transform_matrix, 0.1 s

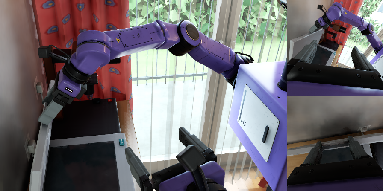R 720 -19 333, 64 0 -77, 1 -100 0, 70. L 485 262 424, 27 -96 -7, -96 -27 9, 94. Camera 573 640 770, -14 -84 -53, -99 16 1
right matrix: 0.771 0.005 0.637 0.720 0.003 -1.000 0.004 -0.019 0.637 -0.001 -0.771 0.333; gripper: 0.070
left matrix: 0.103 -0.958 0.268 0.485 -0.043 -0.273 -0.961 0.262 0.994 0.087 -0.070 0.424; gripper: 0.094

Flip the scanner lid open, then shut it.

right matrix: 0.838 0.002 0.546 0.654 0.001 -1.000 0.002 -0.019 0.546 -0.001 -0.838 0.309; gripper: 0.060
left matrix: 0.101 -0.958 0.268 0.483 -0.044 -0.273 -0.961 0.262 0.994 0.085 -0.070 0.425
